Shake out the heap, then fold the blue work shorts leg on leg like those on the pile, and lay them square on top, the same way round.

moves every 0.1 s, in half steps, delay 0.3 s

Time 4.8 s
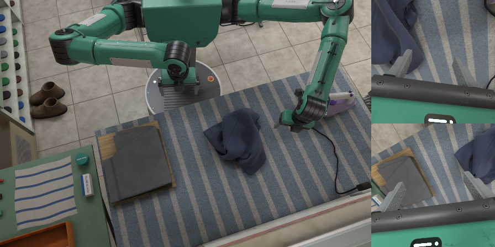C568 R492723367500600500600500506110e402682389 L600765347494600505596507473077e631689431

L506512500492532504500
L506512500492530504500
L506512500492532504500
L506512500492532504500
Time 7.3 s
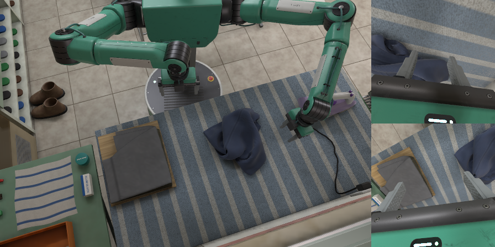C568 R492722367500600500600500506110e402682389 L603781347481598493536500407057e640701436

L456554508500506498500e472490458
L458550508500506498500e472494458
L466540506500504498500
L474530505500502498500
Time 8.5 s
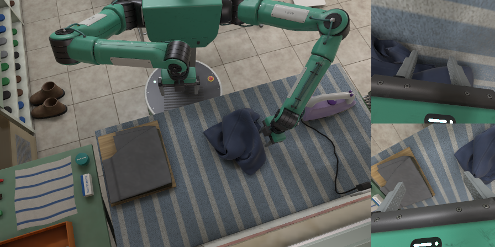C568 R492722367500600500600500506110e402682389 L583801348486599495528499404057e630698421

L462498494500500494500
L476498497
L490496499
hold
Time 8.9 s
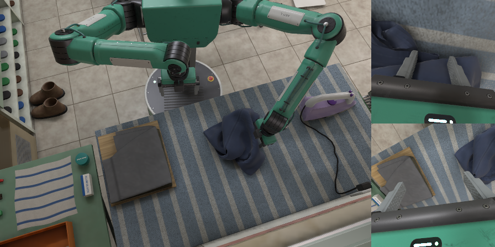C568 R492723367500600500600500506110e402682389 L576801346490599496529500404057e623696415

hold
L498500502
L498504502
L498506502
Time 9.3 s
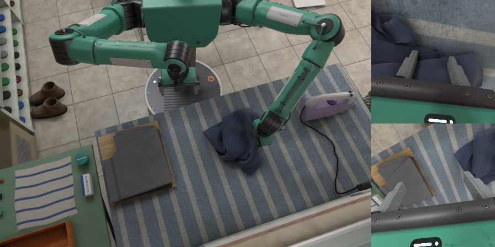C568 R492722367500600500600500506110e402682389 L575801346490599496529499404057e622695414

L498508502
L498510502
L500510502
L500510502
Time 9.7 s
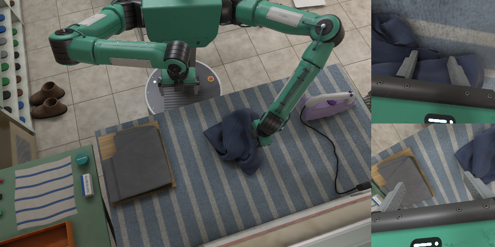C568 R492722367500600500600500506110e402682389 L575803346490599496529499404057e622696414

L498512502
L498496502
hold
hold
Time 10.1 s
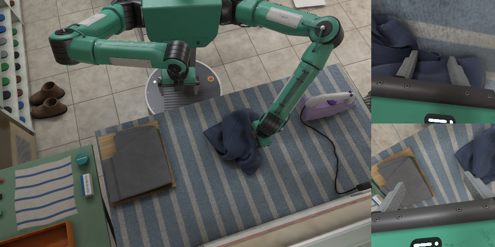C568 R491722368500600500600500506110e402682389 L575804346490599496529500404057e622697413

hold
hold
hold
L498498502496500498500
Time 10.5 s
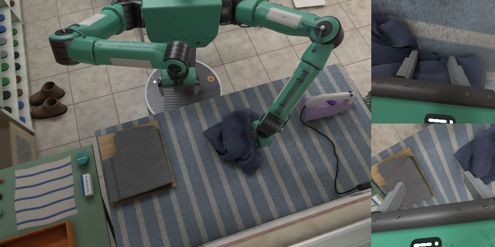C568 R492723367500600500600500506110e402682389 L575804346490599497529500404057e622697413

L500496502486500495500
L500494502476500493500
L498496502472500493500
L500498504476500493500
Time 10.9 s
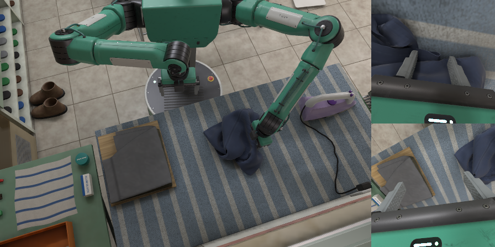C568 R492723367500600500600500506110e402682389 L575804346491599492529495404057e622695414

L504502504
L510506505496500498500
L518506505
L524506507
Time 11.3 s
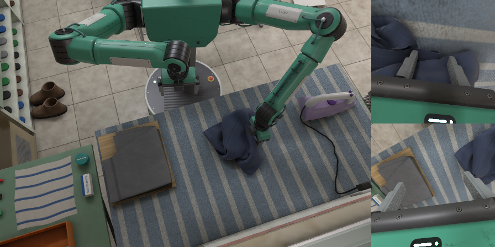C568 R491722367500600500600500506110e402682389 L575802346495597477528479406057e621690417

L526504509
L526504509
L524506509
L520506507
